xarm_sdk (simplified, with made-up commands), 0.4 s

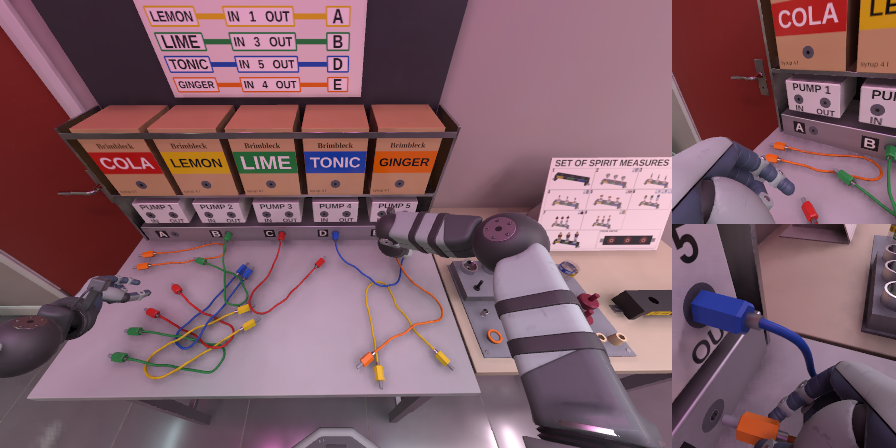R 650 -182 42, 66 27 -70, -2 -93 -37, 6, tips 12 27 104, 15 52 105, 5 38 52, -8 37 46. L 403 414 190, 53 -37 -77, -57 -82 0, 18, tips 13 -18 104, 13 -60 105, 5 -37 62, -8 -34 56. Base. Head 0 45. Camera 135 2 649, 71 0 -71, 0 -100 0
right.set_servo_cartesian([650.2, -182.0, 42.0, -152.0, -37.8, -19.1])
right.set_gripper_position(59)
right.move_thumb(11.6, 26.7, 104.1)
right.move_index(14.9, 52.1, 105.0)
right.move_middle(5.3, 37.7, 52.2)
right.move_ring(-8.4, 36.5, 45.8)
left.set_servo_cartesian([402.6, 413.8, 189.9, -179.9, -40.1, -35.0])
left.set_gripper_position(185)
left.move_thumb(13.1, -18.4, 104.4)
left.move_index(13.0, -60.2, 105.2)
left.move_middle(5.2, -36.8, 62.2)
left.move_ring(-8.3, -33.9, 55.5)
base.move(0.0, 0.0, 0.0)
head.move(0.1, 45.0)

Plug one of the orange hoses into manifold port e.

right.set_servo_cartesian([655.9, -178.6, 42.4, -153.1, -36.0, -23.6])
right.set_gripper_position(0)
right.move_thumb(14.3, 40.4, 99.4)
right.move_index(15.8, 39.1, 100.6)
right.move_middle(5.3, 37.8, 52.2)
left.set_servo_cartesian([402.7, 414.1, 189.7, -179.8, -40.0, -35.0])
left.move_thumb(13.0, -17.8, 104.5)
left.move_index(12.9, -60.0, 105.2)
left.move_middle(5.2, -36.9, 62.4)
left.move_ring(-8.3, -33.9, 55.4)
base.move(0.0, -0.2, 0.0)
